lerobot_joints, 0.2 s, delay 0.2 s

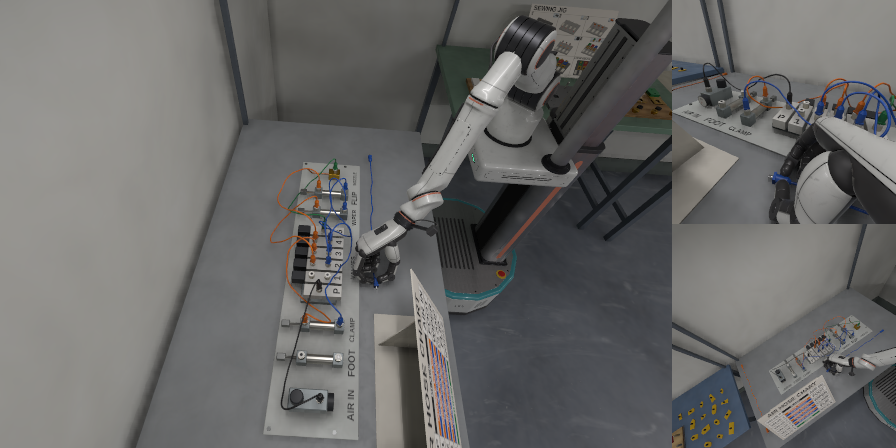R joints -47 48 105 16 -25 46, 521 546 -1, -6 53 -85, 99 13 1, 0, tips 25 50 154, 26 78 156, 9 61 101, -14 57 90, -30 56 81. Torso joints 558. Base. Camera 666 1008 903, -2 -60 -80, -100 -4 6
{"j1.pos": -47.2, "j2.pos": 47.8, "j3.pos": 105.4, "j4.pos": 16.1, "j5.pos": -25.0, "j6.pos": 46.4, "grip.pos": 0, "thumb_x.pos": 24.7, "thumb_y.pos": 50.0, "thumb_z.pos": 154.0, "index_x.pos": 26.3, "index_y.pos": 77.6, "index_z.pos": 156.0, "middle_x.pos": 9.5, "middle_y.pos": 61.3, "middle_z.pos": 100.6, "ring_x.pos": -14.0, "ring_y.pos": 56.7, "ring_z.pos": 89.7, "little_x.pos": -29.9, "little_y.pos": 56.1, "little_z.pos": 80.8, "t1.pos": 558.1, "forward.pos": 0.0, "left.pos": 0.0, "turn_left.pos": 0.0}

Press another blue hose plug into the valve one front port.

{"j1.pos": -47.0, "j2.pos": 42.1, "j3.pos": 108.0, "j4.pos": 12.8, "j5.pos": -21.8, "j6.pos": 48.1, "grip.pos": 0, "thumb_x.pos": 26.2, "thumb_y.pos": 63.4, "thumb_z.pos": 147.6, "index_x.pos": 29.0, "index_y.pos": 64.6, "index_z.pos": 148.9, "middle_x.pos": 9.4, "middle_y.pos": 61.7, "middle_z.pos": 93.5, "ring_x.pos": -13.9, "ring_y.pos": 57.9, "ring_z.pos": 83.5, "little_x.pos": -29.9, "little_y.pos": 57.8, "little_z.pos": 75.7, "t1.pos": 558.0, "forward.pos": 0.1, "left.pos": 0.2, "turn_left.pos": 0.0}
